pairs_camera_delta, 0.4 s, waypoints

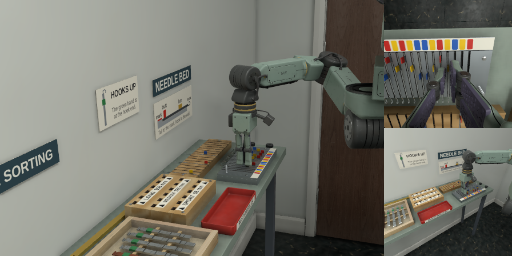R 159 92 1369, 3 96 28, -39 27 -88, 8. Base. Camera 523, -3 -96 -28

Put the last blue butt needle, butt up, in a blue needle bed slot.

position x=-104 y=-40 z=+87 rotation rx=+0.0 ry=+0.0 rz=+0.1 grip=+1 | base forward=+0 left=+0 turn_left=+0.0
